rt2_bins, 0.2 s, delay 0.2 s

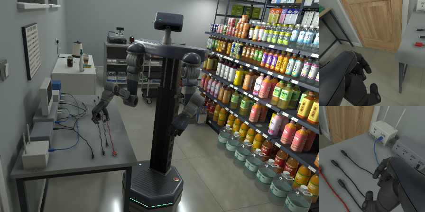R 493 -157 105, 12 33 -94, 94 -34 0, 18, tips 17 24 107, 17 70 108, 7 43 74, -10 40 66, -22 40 60. L 439 269 155, 0 -34 -94, -100 0 0, 14, tips 17 -27 107, 17 -68 108, 6 -44 74, -10 -40 66, -22 -39 59. Base. Camera 1469 668 752, -84 -39 -37, -46 88 10

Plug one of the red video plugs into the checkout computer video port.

0 142 158 114 129 128 107 208 128 128 128 128 128 128 128 128 128 128 128 128 128 128 128 128 128 128 128 128 128 217 128 128 128 128 128 128 128 128 128 128 128 128 128 128 128 128 128 128
